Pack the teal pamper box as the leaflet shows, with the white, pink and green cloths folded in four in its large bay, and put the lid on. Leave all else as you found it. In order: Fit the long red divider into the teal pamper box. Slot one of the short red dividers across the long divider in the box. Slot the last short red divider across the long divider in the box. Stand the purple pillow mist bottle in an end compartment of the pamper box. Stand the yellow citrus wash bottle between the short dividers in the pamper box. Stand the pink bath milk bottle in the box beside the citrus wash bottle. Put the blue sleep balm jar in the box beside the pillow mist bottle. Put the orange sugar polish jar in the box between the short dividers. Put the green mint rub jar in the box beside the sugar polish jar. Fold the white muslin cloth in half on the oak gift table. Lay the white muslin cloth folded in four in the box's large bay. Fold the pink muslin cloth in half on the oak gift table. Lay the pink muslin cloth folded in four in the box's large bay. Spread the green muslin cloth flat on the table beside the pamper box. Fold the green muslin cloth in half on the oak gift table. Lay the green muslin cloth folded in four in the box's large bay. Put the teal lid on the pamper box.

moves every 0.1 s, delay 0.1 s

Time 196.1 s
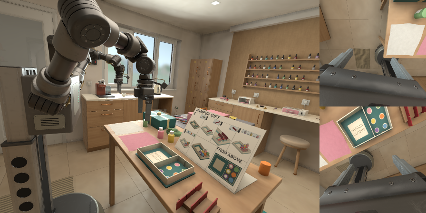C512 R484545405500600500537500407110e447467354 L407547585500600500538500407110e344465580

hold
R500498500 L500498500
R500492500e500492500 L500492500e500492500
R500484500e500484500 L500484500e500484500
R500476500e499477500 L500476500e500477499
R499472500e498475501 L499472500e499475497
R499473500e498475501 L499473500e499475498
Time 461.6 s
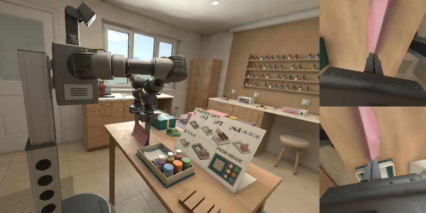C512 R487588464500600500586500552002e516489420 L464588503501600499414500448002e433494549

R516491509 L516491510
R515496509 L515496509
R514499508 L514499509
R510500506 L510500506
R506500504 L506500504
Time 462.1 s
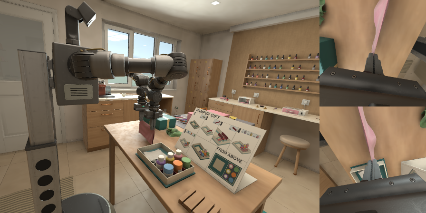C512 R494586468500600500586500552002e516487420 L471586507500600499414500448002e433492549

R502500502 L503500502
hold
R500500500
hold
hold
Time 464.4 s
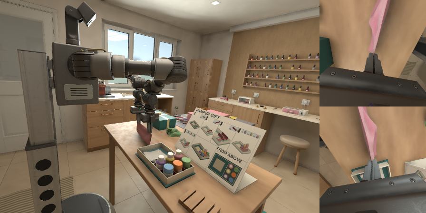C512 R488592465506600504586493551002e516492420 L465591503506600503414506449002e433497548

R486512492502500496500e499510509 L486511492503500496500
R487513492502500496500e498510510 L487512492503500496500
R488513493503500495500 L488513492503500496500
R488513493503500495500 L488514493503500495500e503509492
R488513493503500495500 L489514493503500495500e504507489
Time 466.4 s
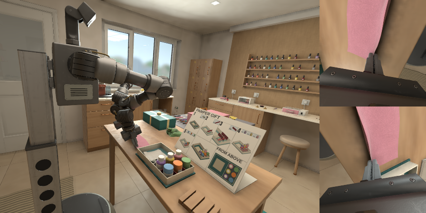C512 R471611454530594518580466548002e504515451 L448610493529594518420534452002e437513531

R500500500500500500514 L500499500499500500514
R500499500
hold
hold
hold
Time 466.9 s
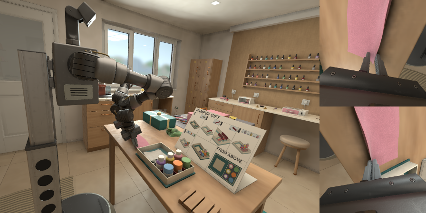C512 R471610454529594518581466548002e504515450 L448610493529594517419534451016e437513531

hold
hold
hold
R500499500500500500516 L499499500500500500516
R499499500499500501500 L499498500500500501500
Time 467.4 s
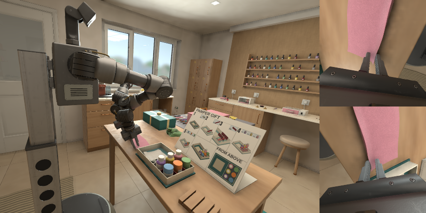C512 R471610454529594518581466548030e504515451 L448610493529594517419534451016e437513531

R498499499498500503506 L498498499499500503520
R497499497497500505500 L496499498497500505500
R495500496496500506500 L494501496496500506500
R491501495495500508500 L492501494495500508500
R489501494495500509500 L490501493495500509500
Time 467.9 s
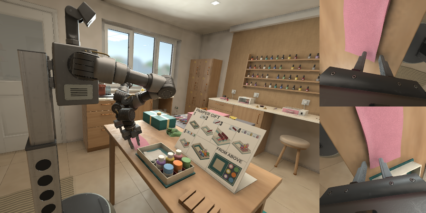C512 R468610453521597512583475550036e508513442 L445610492521597513417525450036e436513535

R488501493495500509500 L488501494495500509500
R489500493495500508500e507504480 L488501493495500508500
R489499494496500508500e506505480 L490499494495500507500
R492496495496500507500e505502483 L493495495495500506500
R494491496497500505500 L495491497496500505500
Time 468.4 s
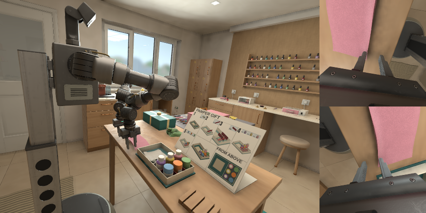C512 R463610450508600505585491551036e512514432 L440609489508600504415509449036e435513539

R497487498497499504500 L496488500498500504500
R500486500498496503500 L497486504499500503500
R502482503498492503500 L497480511498500503500
R504476504498488503500 L497473519498500503500
R505476507498485503500 L497470528498499503500e489471533
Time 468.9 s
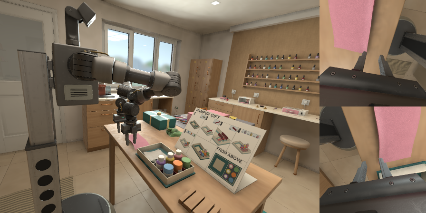C512 R463602450502600501580498560036e514506430 L439601492502600501414502448036e433507546

R503483509498483501500 L499474536e487464533
R502491511499482500503 L500480541499498501500e483465534
R501496512500482500500 L501482544e480469534
R502499512500482500500 L501483544500498501500e477478535
R501499512500482500500 L501483544e474481536
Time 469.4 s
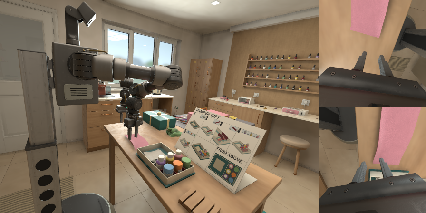C512 R465597455500600500559500581039e514500432 L439590512500600500416500446036e425492563

R501498511500482500500 L501483544500498500500
R502498512500482500500 L501483544
R502498511500482500503 L501483543500498500500
R501498511500482500500 L501483544
R501498511500483500500 L501486538500498500500
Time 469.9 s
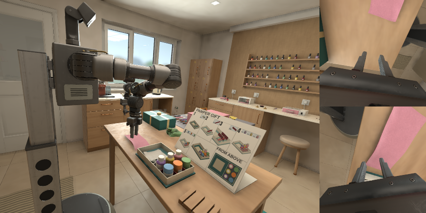C512 R466596461500600500531500595042e513499434 L440581534500600499417500444036e411484579

R501499512500483500500 L501490528
R501499512500482500500 L501494516
R502498511500482500500e498495507 L500497507501500500500
R502498511501482500500e498494506
R502498511501482500500
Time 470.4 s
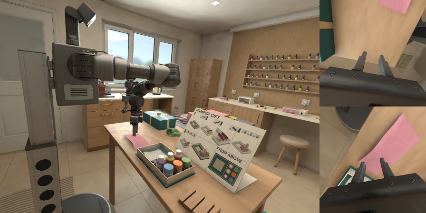C512 R466595467500600500500500600042e512498438 L440578542500600500418500443036e405482583

R501498511500482500503
R501498512500483500500 L500500500
R501498512500483500500
R501498512500482500500
R501499511500482500500
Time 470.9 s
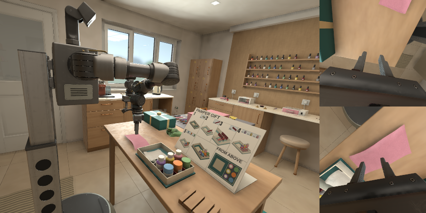C512 R467594473500600500470500595045e510496441 L440578542500600500418500443036e405481583

R501498511500482500500
R501498510500485500500
R501499508500489500500
R501500504500493500500
hold
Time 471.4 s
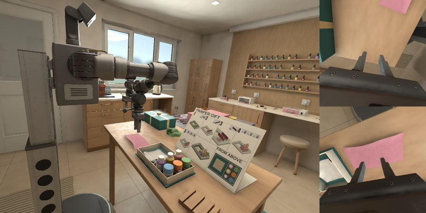C512 R468594477500600500449500586045e509496444 L440578542500600500418500443036e405481583

hold
hold
R499503501
R499507502
R499513502
R499518503
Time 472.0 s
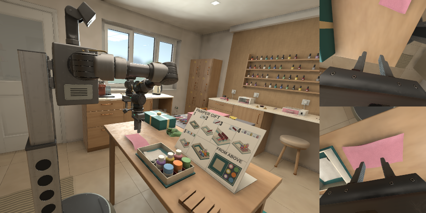C512 R468596477500600500448500586045e509498444 L440578542500600500418500443036e405481583

R499524503
R499528504501500499500e496522505
R499527503e497518504
R500523502e497517502
R500516500e498513500
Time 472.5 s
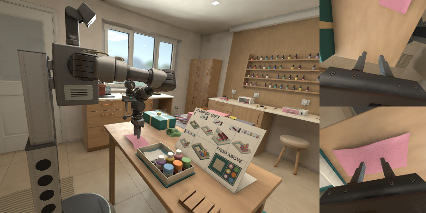C512 R467608479500600500448500586045e507507446 L440578542500600500418500443036e405481583

R500511500
R500507500
R500505500
R499503500
R500503500
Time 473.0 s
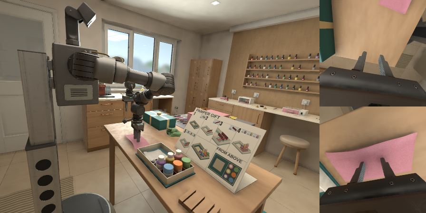C512 R467612479501600500448500586045e507511446 L440578542500600500418500443036e405481583

R500503500
R500503499
hold
hold
R500502500500500500496
hold
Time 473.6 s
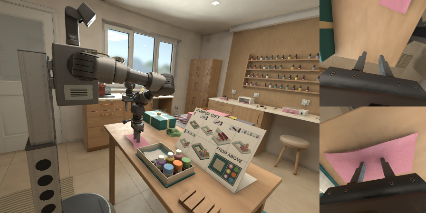C512 R467613479501600501448500586045e507511446 L440578542500600500418500443036e405482583

hold
hold
R500502499500501500495
hold
hold
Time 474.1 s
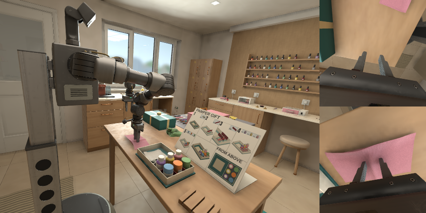C512 R467613479501600501449500586036e507511446 L440578542500600500418500443036e405482583

hold
R500502500500500500495
hold
R500502500500500500497
hold
R500502499500500500497
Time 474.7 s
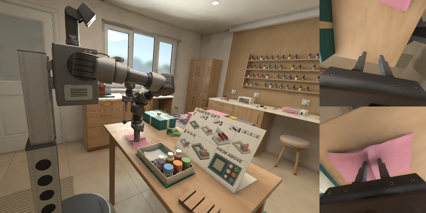C512 R467613479501600501449500586029e507511446 L440578542500600500418500443036e405482583

hold
hold
hold
R500502499500500500494
hold
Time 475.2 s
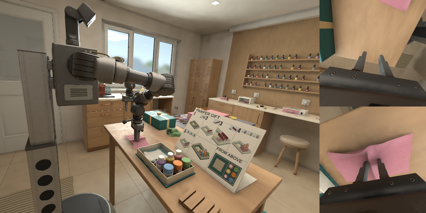C512 R467613479501600501449500586020e507511446 L440578542500600500418500443036e405482583

hold
hold
R500502500499500500495
hold
hold
hold
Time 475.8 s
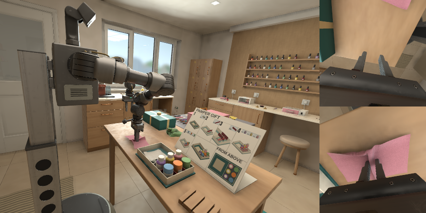C512 R467613479501600500449500586015e507511446 L440578542500600500418500443036e405482583

R501502499500500500495
hold
hold
hold
R500502499500500500497
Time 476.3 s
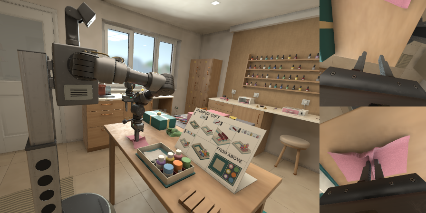C512 R467613479501600500449500586011e507511446 L440578542500600500418500443036e405481583

R500502499500500500504
hold
R500502500
R500502500500500500490
hold
hold
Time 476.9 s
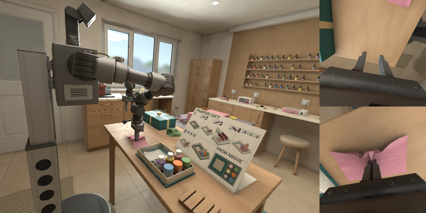C512 R467613479501600500449500586003e507511446 L440578542500600500418500443036e405481583

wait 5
R500499500
R500496500
R500491500
R500486500
R500480500
R500476500
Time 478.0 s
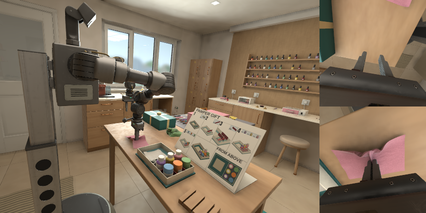C512 R467609479501600501449500586003e508507446 L440578542500600500418500443036e405481583

R499473500
R500472500
R501472500
R502471500500502500500e502473498 Le500499500
R504472501500505501500e501472497
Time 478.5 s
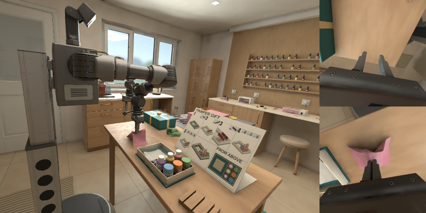C512 R468595479501600501449500586003e509496445 L440578542500600500418500443036e405481583

R506472502500507501500e501474495
R508475502500509500500e502479493
R511478501500510500500
R515482500500512500500
R518487499500515500500
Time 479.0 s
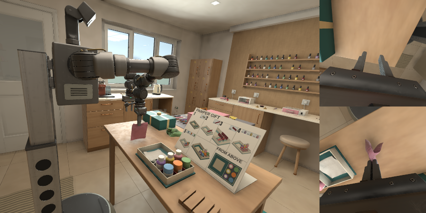C512 R471583480500600501461499592003e510485441 L440578542500600500418500443036e406481583

R521493497500518500500
R523496497500519500500
R524498496500519500500
R524499496500519500500
R524498496500519500500
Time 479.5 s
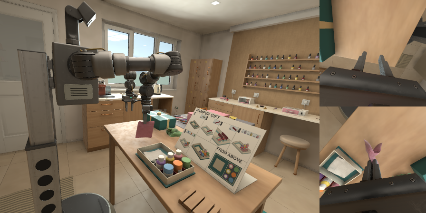C512 R482580478500600501491499600003e513484432 L440578542500600500418500443036e405481583

R524498497500519500500
R524498496500519500500
R524498496500519500500
R524498496500518500500
R524498497500518500500
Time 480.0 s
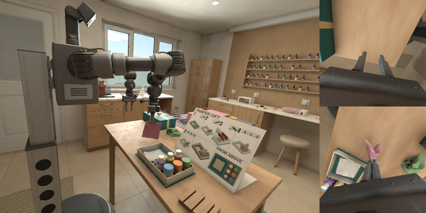C512 R494579476500600501524499597003e515484424 L440578542500600500418500443036e405481583

R524498497500519500500e502498489
R524498497500519499500e502497489
R524498496500519499500e501497491
R524499495500519500500
R523499493500518500500
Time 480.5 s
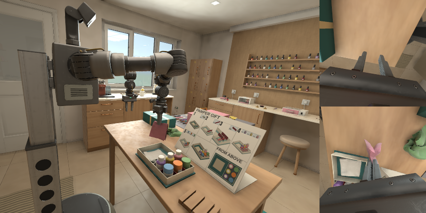C512 R506578474501600500553499585003e516484419 L440578542500600500418500443036e405481583

R522501491500517500500
R520502487500513500500
R519504483500509500500
R518505480500507500500
R517507479500507500500
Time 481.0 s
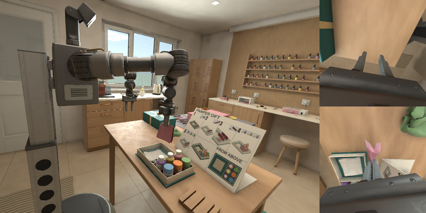C512 R517579468500600500571500570003e517486411 L440578542500600500418500443036e405481583

R517507478500507500500
R517507478500506500500
R517506479500506499500
R515506480500506499500
R513505483500506500500
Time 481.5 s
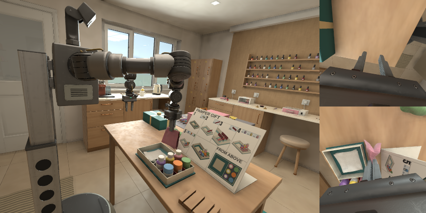C512 R525583457501600501579499561003e517488401 L440578542500600500418500443036e405481583

R510504486500505500500
R507502491
R505502494500502500500
hold
hold
